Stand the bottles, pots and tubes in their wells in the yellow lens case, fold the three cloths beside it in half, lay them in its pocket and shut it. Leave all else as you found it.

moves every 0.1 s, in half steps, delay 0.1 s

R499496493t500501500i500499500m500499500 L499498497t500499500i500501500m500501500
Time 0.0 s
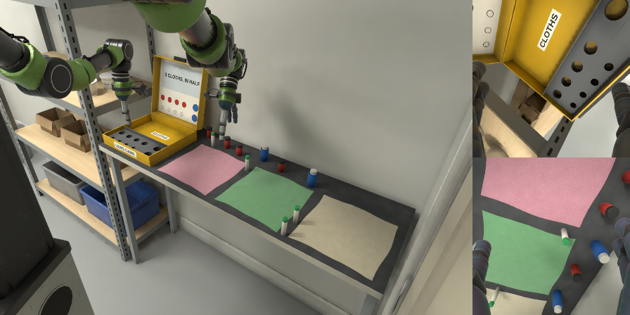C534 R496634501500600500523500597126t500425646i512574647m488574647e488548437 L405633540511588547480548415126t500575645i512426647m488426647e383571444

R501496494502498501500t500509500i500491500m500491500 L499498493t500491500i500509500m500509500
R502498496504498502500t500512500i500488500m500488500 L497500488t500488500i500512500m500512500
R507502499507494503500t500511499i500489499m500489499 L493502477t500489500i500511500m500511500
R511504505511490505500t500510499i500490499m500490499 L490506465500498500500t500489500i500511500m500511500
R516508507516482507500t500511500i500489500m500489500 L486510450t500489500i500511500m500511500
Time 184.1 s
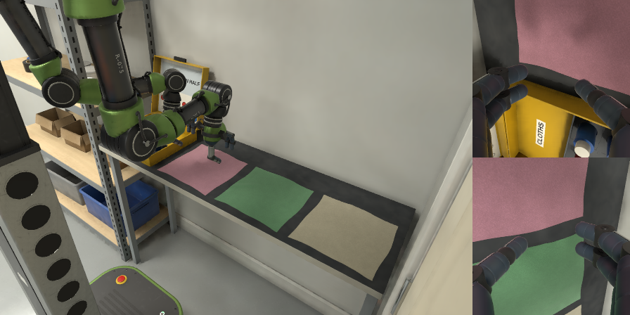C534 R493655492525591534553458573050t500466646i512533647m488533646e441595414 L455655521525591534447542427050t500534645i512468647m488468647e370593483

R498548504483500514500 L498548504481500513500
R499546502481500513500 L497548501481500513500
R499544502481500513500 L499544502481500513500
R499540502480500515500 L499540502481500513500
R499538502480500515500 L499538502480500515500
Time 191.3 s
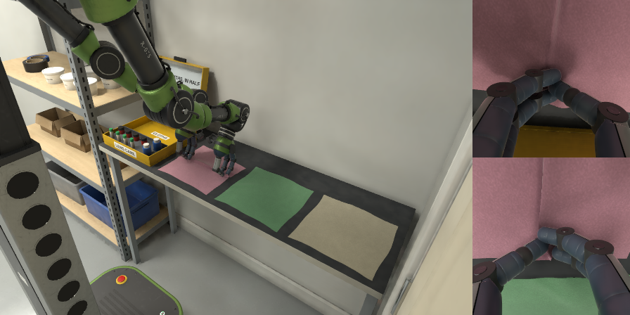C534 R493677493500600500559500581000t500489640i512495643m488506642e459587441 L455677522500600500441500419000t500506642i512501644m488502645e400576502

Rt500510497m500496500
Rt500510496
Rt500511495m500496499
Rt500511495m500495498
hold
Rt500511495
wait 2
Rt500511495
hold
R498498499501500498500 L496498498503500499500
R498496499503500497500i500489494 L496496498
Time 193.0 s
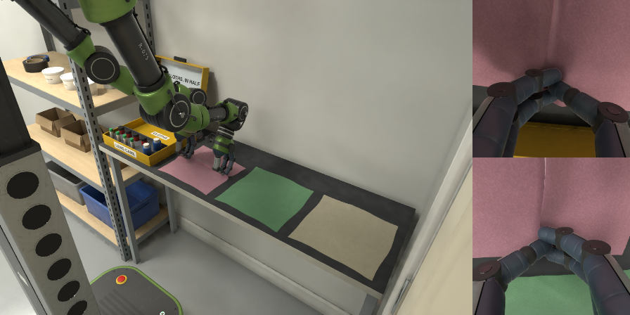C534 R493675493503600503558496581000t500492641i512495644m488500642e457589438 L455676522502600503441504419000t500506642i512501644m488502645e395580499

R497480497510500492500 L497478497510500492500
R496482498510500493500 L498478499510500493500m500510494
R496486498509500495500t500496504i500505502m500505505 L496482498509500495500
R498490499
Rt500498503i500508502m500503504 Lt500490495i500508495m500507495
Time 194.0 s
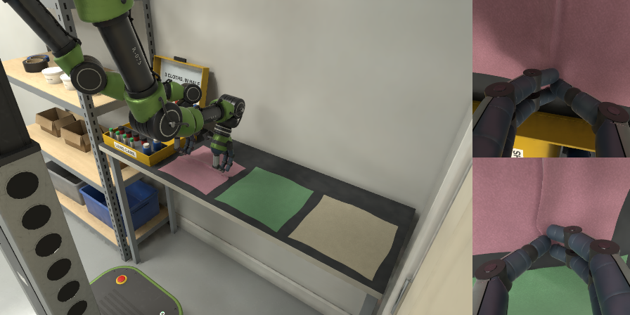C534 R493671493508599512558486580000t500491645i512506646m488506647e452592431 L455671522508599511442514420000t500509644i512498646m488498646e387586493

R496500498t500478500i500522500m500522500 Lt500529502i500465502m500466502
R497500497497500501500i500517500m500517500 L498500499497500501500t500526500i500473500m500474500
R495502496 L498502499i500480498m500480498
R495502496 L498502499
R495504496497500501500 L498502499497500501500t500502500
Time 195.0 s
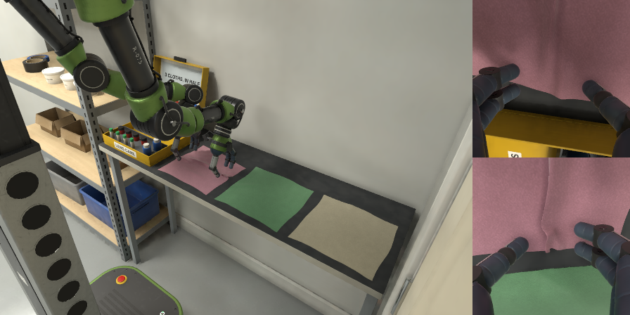C534 R493672492506599509558489581048t500467645i512532647m488532647e453591432 L455672521506599509441510420066t500542646i512459647m488459646e389584495

R494502495497500501500 L498502499497500503500
R494504493497500503500 L498504499
L496504498497500503500
R495502496497500503500 L496504498
R495502496 L496504498495500502500
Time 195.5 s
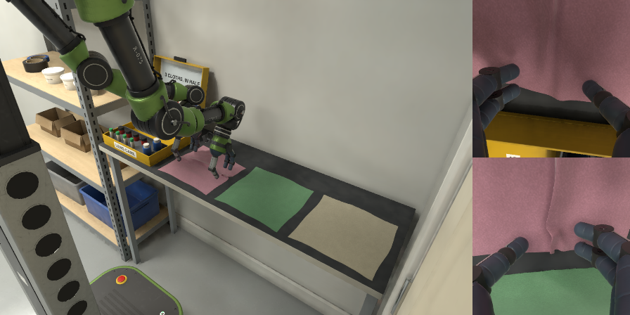C534 R492673491505600507558492581048t500467645i512532647m488532647e453591433 L454673521504600506441507419066t500542646i512459647m488459646e391583496

R495502496497500501500 L499504497
R495504496497500501500 L499504497497500503500
R497504497497500503500 L498504499497500503500
R497504497497500503500 L498504499
R498504499497500503500 L498504499497500503500
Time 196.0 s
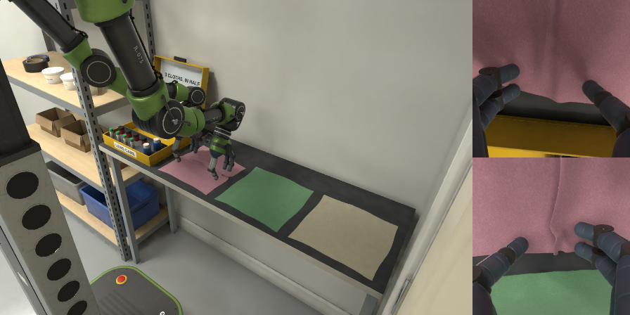C534 R491674491503600505558494581048t500467645i512532647m488532647e454591434 L454675521502600504441504419066t500542646i512459647m488459646e394581498

R496506498497500503500 L498504499
R498506499495500502500 L498504499497500503500
R498506499495500502500 L498504499
R498506499497500503500 L498502499497500501500
R498504499497500503500 L498502499497500501500
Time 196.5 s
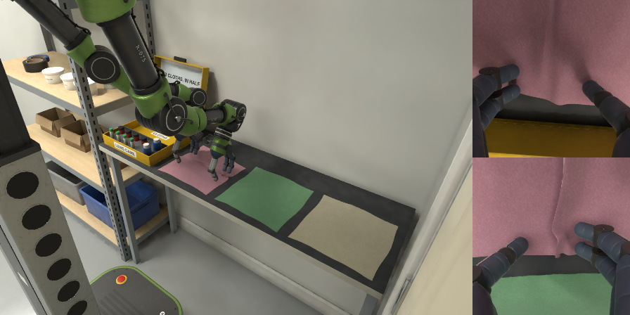C534 R491676490501600501559498581048t500467645i512532647m488532647e455590436 L454676521500600501441501419066t500542646i512459647m488459646e397579500

R498504499
L498500499
hold
hold
hold
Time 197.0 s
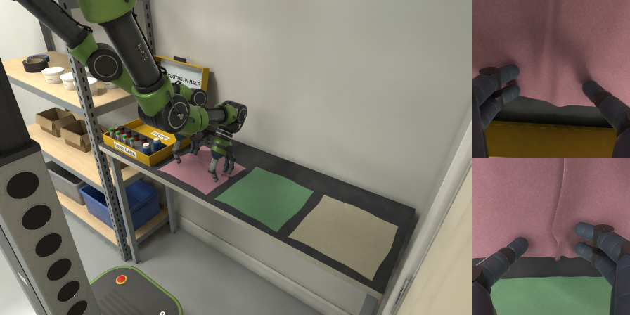C534 R491677490500600500559500581048t500467645i512532647m488532647e457589438 L454676521500600500441500419066t500542646i512459647m488459646e398578501

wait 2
R498500499 L498500499
R498502499 L498502499
R498504499 L498504499
R498504499 L496506498
R498506499 L496506498
L496506498
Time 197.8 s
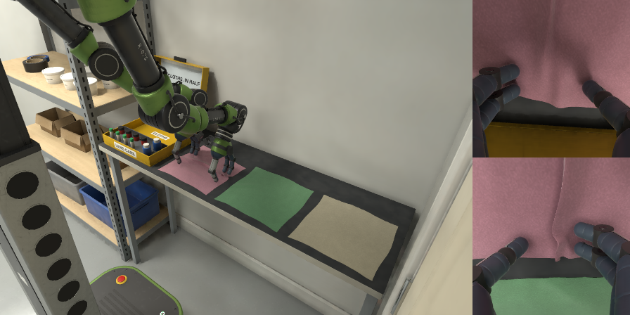C534 R491677491500600500559500581048t500467645i512531646m488532646e457589438 L455677521500600500441500419066t500542646i512459647m488460646e399577501

R498504499
hold
Rt500500501
Ri500501501
Lm500499501
Rm500501501 Lt500499500
Ri500502500
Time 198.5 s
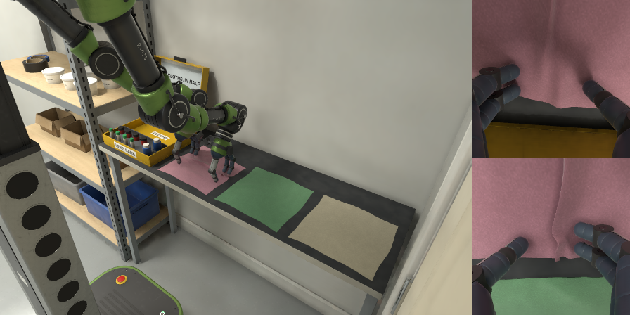C534 R491677491500600500559500581048t500467646i512532647m488532647e457589438 L455677521500600500441500419066t500543645i512460646m488460646e400576501

Lm500498501
Rt500505500i500495500m500495500 Lt500494500i500505500m500505500
Ri500495500 L496504498t500490500
R496504498t500506500i500495500m500495500
Rt500501500i500495500m500495500 Lt500501500i500505500m500505500
Rm500494500 L496502498i500505500
R498504499 Li500505500
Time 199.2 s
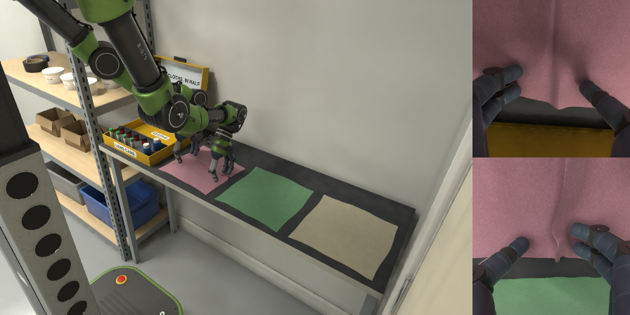C534 R491677490500600500559500581044t500468646i512527647m488531647e457589438 L455677521500600500441500419060t500539646i512463647m488461646e400576502

Rt500502499m500497499 L494504495i500505500m500505500
R497502497t500511497i500494498m500493498 Lm500505500
Rt500520494i500488496m500487496
R497502497t500522493i500484495m500483496 Lm500505500
R499502497t500515495i500487497m500486497
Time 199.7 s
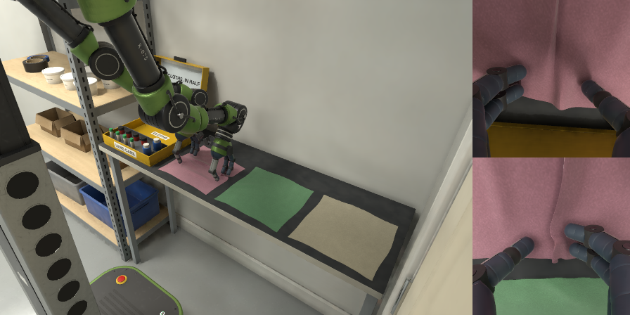C534 R491677491500600500559500581027t500477643i512519645m488524645e457589438 L455677522500600501441501419059t500541645i512466647m488463647e399577501

R498502499t500490505i500510504m500506503 Lm500505500
R498498499i500516505 L498498499500500500500t500498500i500501500m500501500
Ri500513503 Lt500496500i500503500m500503500
Rt500493502i500510502m500508502 L498498499
Rt500494501i500507501m500506501 Lt500496500i500503500m500503500
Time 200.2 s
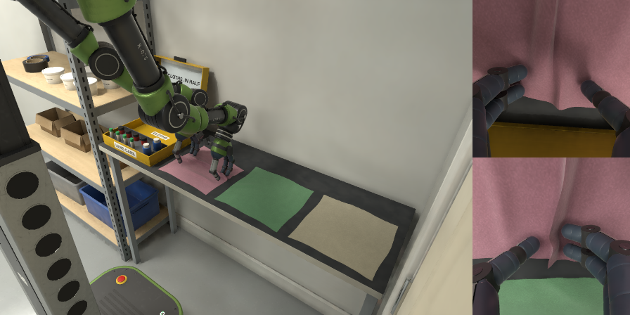C534 R491677490500600500559500581025t500479645i512521646m488521646e457589438 L455677522500600501441501419057t500540645i512468647m488464647e399577501

Rt500494501i500506501m500506501 Lt500497500i500503500m500503500
Lt500490498i500508498m500509498
Rt500496501m500505501 Lt500482496i500515497m500515497
Ri500504501 Lt500482496i500514497m500515497
Lt500504502i500492502m500495502
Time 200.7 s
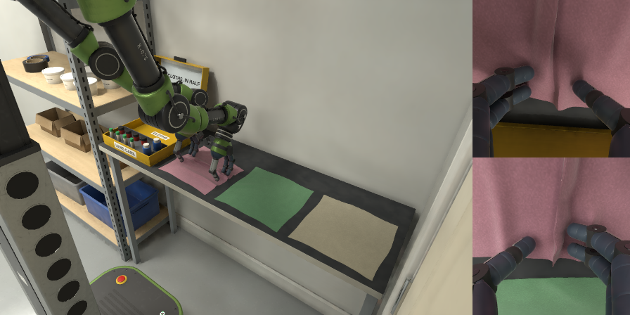C534 R491677490500600500559500581033t500475645i512525646m488524646e457589438 L455677522500600501441501419035t500528644i512477645m488474645e399577501

Li500487502
Ri500503501 Lm500490502
Ri500502501m500503501
Rm500502501 Lm500497500
Lt500497500i500502500m500503500
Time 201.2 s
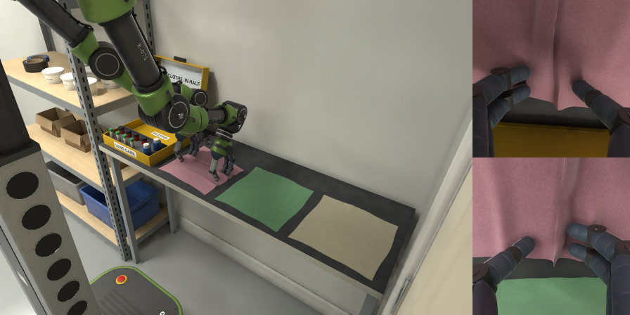C534 R491677490500600500559500581034t500474645i512525647m488525646e457589438 L455677522500600501441501419044t500531646i512470646m488470647e399576501

R496502498503500499500 L496502498t500495500i500505500m500505500
R497502497503500497500i500502501 L496504498t500495500m500505500
R497502497503500497500m500502501 L496506498i500505500m500504500
Rt500498501i500501501m500501501 Lt500492498i500504499m500505499
Ri500499500m500499500 Lt500484495i500509498m500512497
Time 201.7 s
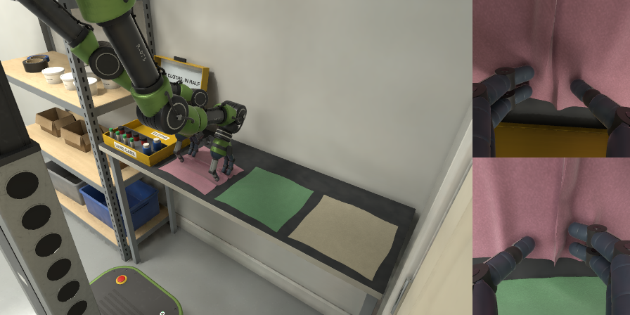C534 R491677490501600502559498581035t500474645i512526647m488526647e456589437 L455677522500600500441500419038t500529646i512475646m488473647e400576501

Lt500479493i500513496m500517495
Ri500498499 Lt500486495i500510497m500515496
Rm500499499 Lt500496500i500505500m500508499
Lt500503503i500500502m500501502
Lt500505503i500498502m500498502
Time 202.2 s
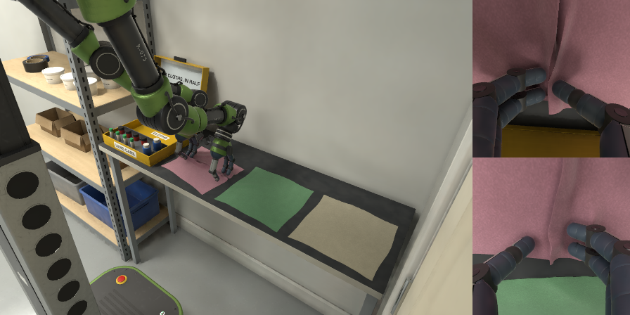C534 R491677491501600501559498581033t500474646i512524647m488525647e456590437 L455678522500600501441501419006t500510641i512487644m488487643e400576502

R497504497t500499500 Lt500504503m500498502
hold
Lt500503502i500497502m500498502
hold
hold
Rt500498501
hold
hold
hold
hold
Lm500497501
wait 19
Rt500497501
hold
hold
hold
hold
hold
hold
hold
hold
Rt500498501
hold
hold
hold
hold
hold
hold
hold
hold
hold
hold
hold
Rt500497500
hold
hold
hold
Rt500498501
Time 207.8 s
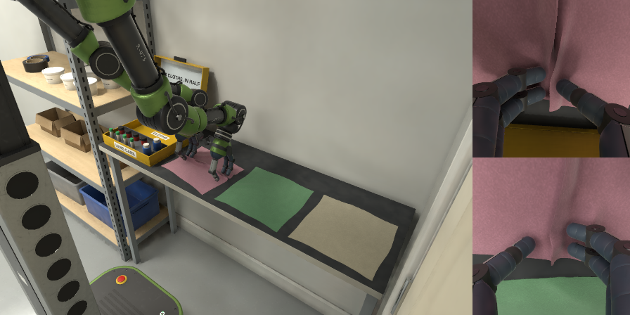C534 R491677490501600501559498581033t500475645i512524647m488524646e456590437 L455677522500600501441501419010t500514644i512486645m488487645e400576502

hold
hold
hold
hold
hold
hold
hold
hold
hold
Rt500498501
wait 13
Rt500502501i500497500m500497500 Li500498501m500498501
Rt500505500i500495500m500495500 Lt500498500i500501500m500501500
Rt500505500i500495500 Lt500492497i500506498m500505498
Rt500506500i500495500m500495500 Lt500488495i500509497m500509497
Rt500501500i500495500m500495500 Li500509497m500509497
Ri500495500 Lt500493497i500507498m500507498
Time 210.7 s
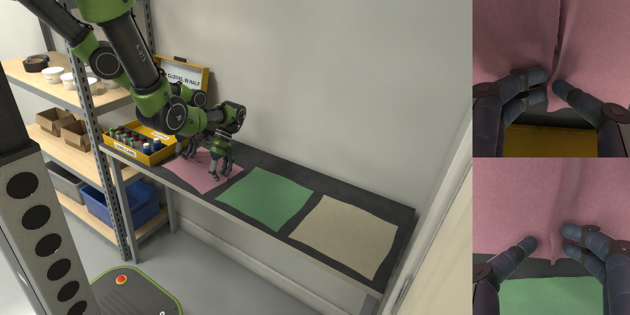C534 R491677490501600501559499581025t500477646i512519647m488519646e456590437 L455678522500600501441501419000t500507641i512490644m488491644e400576502

Ri500495500m500495500 Li500506498
Ri500495500m500495500
Ri500495500m500495500 Lt500494498i500506498m500506498
Ri500494500m500495500
Ri500494500m500495500
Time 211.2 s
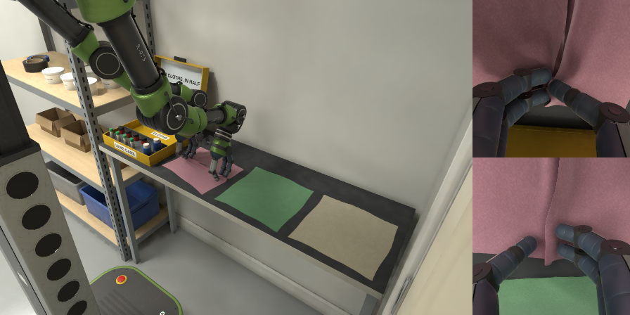C534 R491677490501600501559499581019t500476646i512512647m488512647e456590437 L455678522500600501441501419000t500506641i512492644m488493644e400576502

Ri500494500m500495500 Lt500493497i500507498
Ri500494500m500495500
Ri500493499m500495500
Ri500495499m500495500 Lm500507498
Ri500498499m500495500
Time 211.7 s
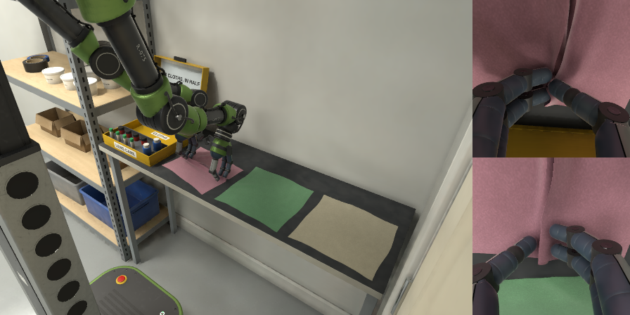C534 R491677490501600502559498581013t500476646i512506648m488505647e456590437 L455678522500600501441501419000t500506641i512492644m488493644e400576502

Rt500507498i500494497m500496498
Rt500513496i500489495m500493496 Lt500492497
Rt500518493i500486493m500490494
Rt500514495i500489495 Li500507497
Lm500507497
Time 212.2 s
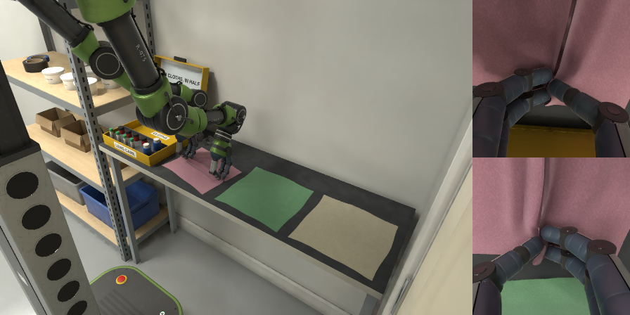C534 R491677490501600501559498581000t500485643i512498644m488498644e456590437 L455678522500600501441501419000t500506642i512492644m488493644e400576502

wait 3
Rm500493497
hold
hold
R498498499i500492496m500492496 L496500498
R498498499503500499500 L496498498501500498500
R498496499 L496496498503500497500
R498492499503500497500t500511496 L497492497t500492496i500508497
R498488499503500497500 L497490497506500496500
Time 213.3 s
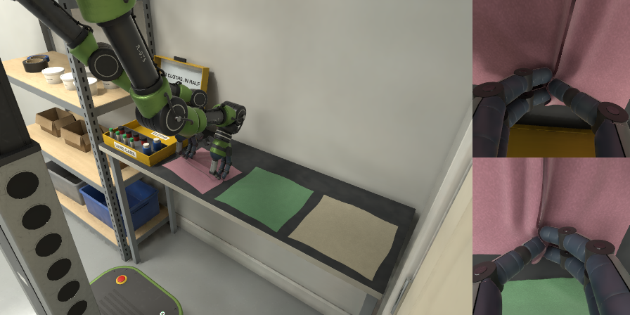C534 R491677490502600503559497581000t500485643i512497644m488498644e455590436 L455677522501600501441502419000t500506642i512492644m488493644e398577501

R498486499504500495500 L498486499506500496500
R497484501506500496500 L496484498507500494500
R497482501507500494500i500491496 L498482499508500493500m500508497
R499480502510500493500 L497480497510500493500
R499478502510500492500 L497478497510500492500
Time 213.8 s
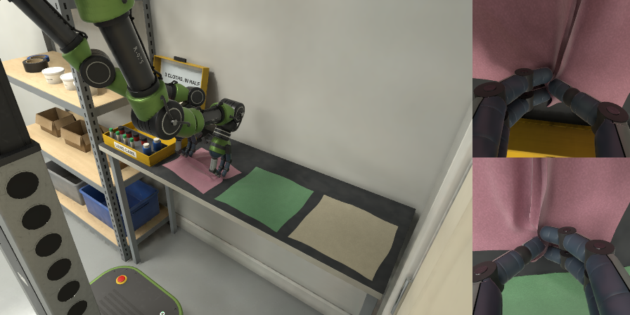C534 R491674491504600506559492581000t500486643i512497644m488498644e453591433 L455675521504600506441507419000t500506642i512493645m488493645e393582497

R499476502513500491500 L497474497513500491500t500491496
R501472503514500489500 L496474498514500489500
R501472503514500489500 L496470498516500490500
R501468503517500488500 L497468497517500488500
R501468503517500488500 L497466497517500488500
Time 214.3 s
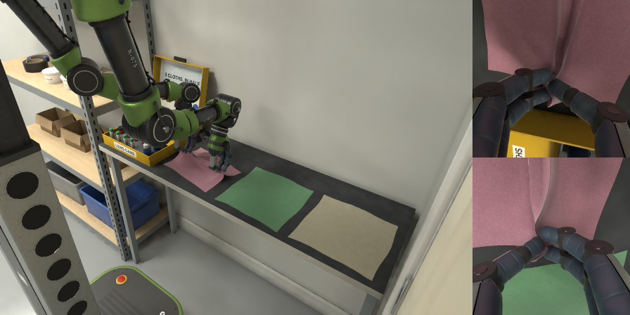C534 R492669491511598515558481580000t500486643i512497644m488498644e449593427 L455669521511598515442519421000t500505642i512493645m488493645e385587492

R501464503517500488500 L497466497517500488500
R502462505517500488500 L496462498517500488500
R502460505516500490500 L497460497517500488500
R502458505514500489500 L496458498517500488500
R503458503514500489500 L496456498514500489500
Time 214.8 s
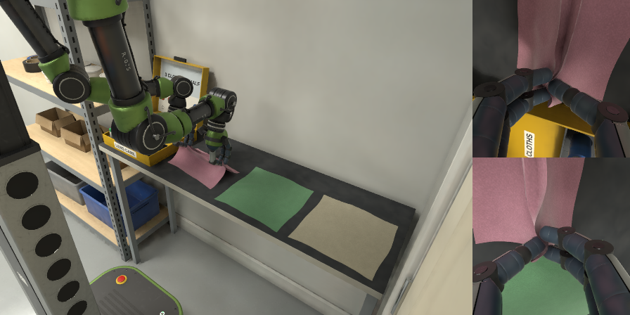C534 R493662493519595526556468577000t500486643i512497644m488498644e445594420 L455662521519595526444533424000t500505642i512493645m488493645e376591487

R503454503514500489500 L498454499514500489500
R501454503513500491500 L498452499513500491500
R500450504513500491500 L499452497513500491500
R500450504512500492500 L498450499512498492500
R501452503510500492500 L498452499510498492500
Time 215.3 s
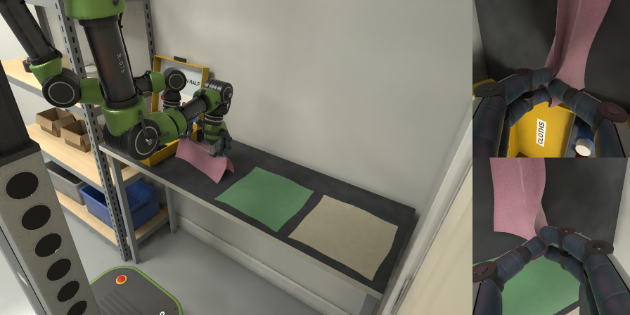C534 R493653494525590535553457573000t500486643i512497644m488498644e442595415 L455653521526590535447544427000t500505642i512493645m488493645e370593483

R503456503510500492500 L498456499510500493500
R503462503508500493500 L498464499508500493500
R501468503507500494500 L498470499507500494500
R499476502506500496500 L498478499506500496500
R498484499 L498484499
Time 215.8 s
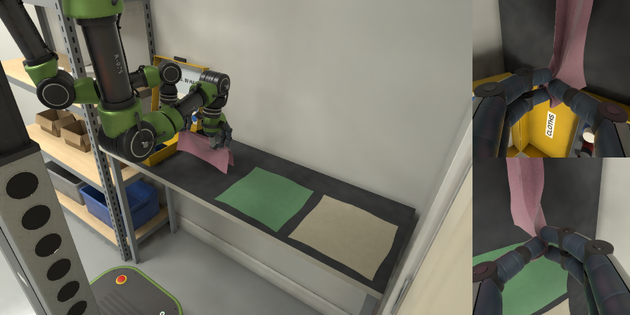C534 R494645495529587540551450570000t500486643i512497644m488498644e440595413 L455645522530586541449550430000t500505642i512493645m488493645e367593482

hold
hold
hold
hold
hold
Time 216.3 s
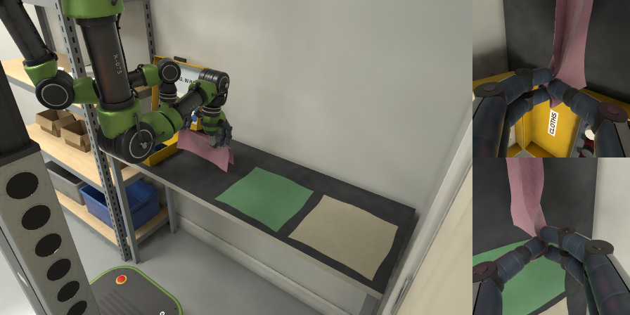C534 R494643495530586542550449569000t500486643i512497644m488498644e439595412 L455643522530586542450551431000t500505642i512493645m488493645e366593481

R498498499
hold
hold
hold
hold
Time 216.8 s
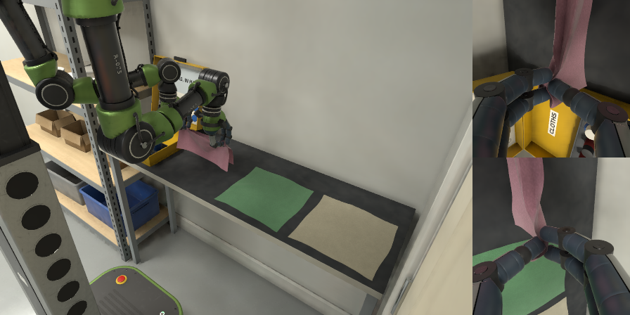C534 R494643495530586542550449569000t500486643i512497644m488498644e439595412 L455643522530586542450551431000t500505642i512493645m488493645e366593481

hold
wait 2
R499496502 L498496499
R499494502 L499494502
R500490504501500498500 L500492504501500498500
R499488506 L500488509503500497500
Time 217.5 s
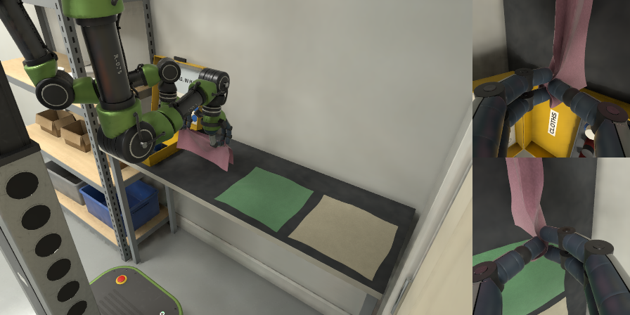C534 R494643495530586542550449569000t500486643i512497644m488498644e440595412 L455643522530586542450551431000t500505642i512493645m488493645e366593481

R501482512503500497500 L499484511
R500478513503500497500 L500480515503500497500
R500474520506500496500 L497478521503500497500
R496472524 L494476528506500496500
R490472533506500496500 L486476535506500496500
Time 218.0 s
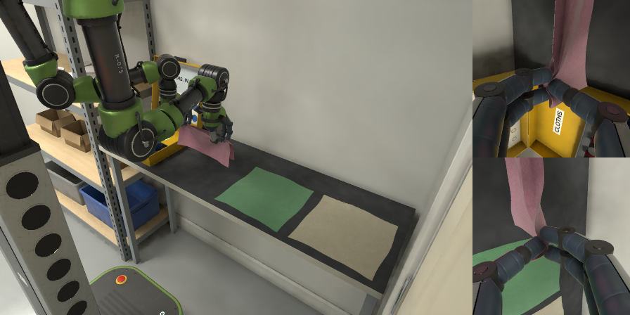C534 R495639498531585543550447568000t500486643i512497644m488498644e440595413 L455640524531585543450553432000t500505642i512493645m488493645e366593482

R483472538 L479476541
R475476546503500497500 L471480548503500497500
R468480551503500497500 L464482554503500497500
R458486558 L455488561
R451488564 L447492564
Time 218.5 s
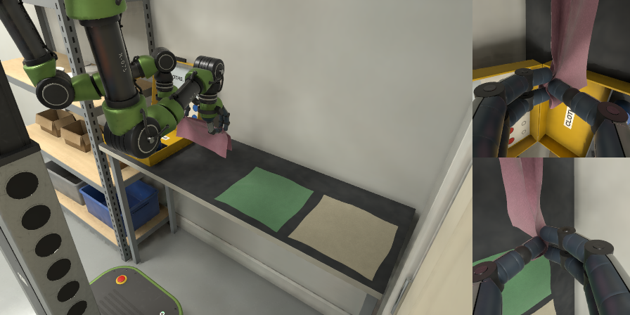C534 R491635506533583546549444567000t500486643i512497644m488498644e442595417 L452636533533583546452556433000t500505642i512493645m488493645e364594483

R443492566 L441496567
R438496568 L437498570502498501500
R436496572 L436496572
R436498572 L436496572
R436498574 L436498572
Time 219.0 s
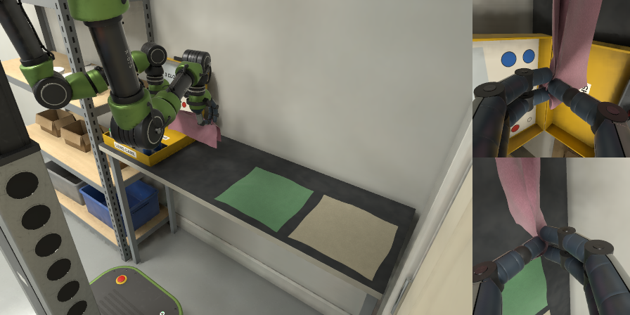C534 R481633520534582546548443566000t500486643i512497644m488498644e443594425 L440635547534582546452557433000t500505642i512493645m488493645e361594483

R436498574 L437498570
R436498572 L439498571
R439498571 L442498570
R442498570 L444500569
R446498570 L447500568
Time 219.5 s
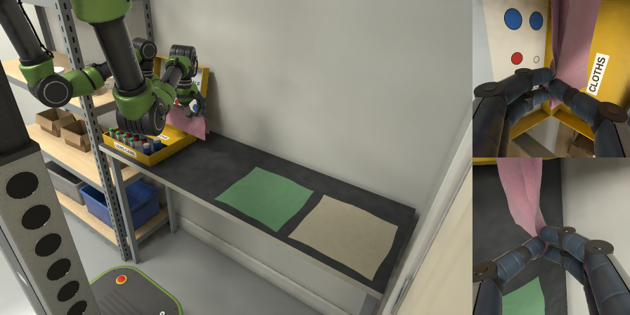C534 R468633535534582546548443566000t500486643i512497644m488498644e443591437 L428635562534582546452557433000t500505642i512493645m488493645e359594486

R449500569 L451500570
R452500571 L453500569499500502500
R455502570499500502500 L459502567
R460502568 L461502566
R466504564 L467504562
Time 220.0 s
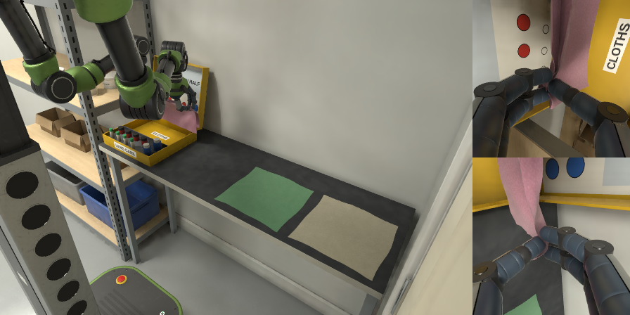C534 R458634549534582546548443566000t500486643i512497644m488498644e441586450 L418635576533582546452557433000t500505642i512493645m488493645e360593491

R473504558499498502500 L472504557499500502500
R479506552 L479508552
R485508548498498504500 L486508546498500504500
R490512542 L493510541
R498512534497500503500 L498510534
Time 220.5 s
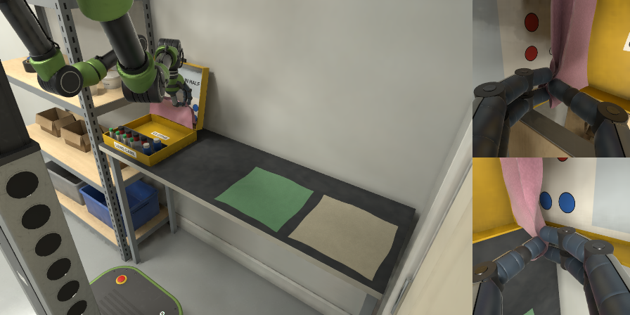C534 R452635562533583545549444567000t500486643i512497644m488498644e440580462 L412637588533583545451556433000t500505642i512493645m488493645e362591499

R502512525 L502512525497500501500
R507510519 L505510518
R508510512499500502500 L508510512497500501500
R507508508499500502500 L507506510
R505504504 L506504505499500502500
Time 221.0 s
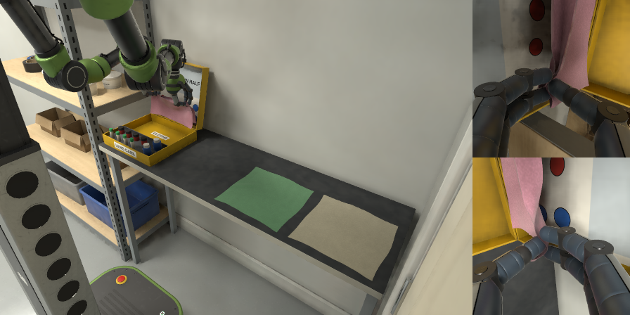C534 R452638568532584543549446568000t500486643i512497644m488498644e440574470 L413640594532584543450554432000t500505642i512493645m488493645e365589505

R503502503 L505502502
R502500501
L501500498
hold
hold
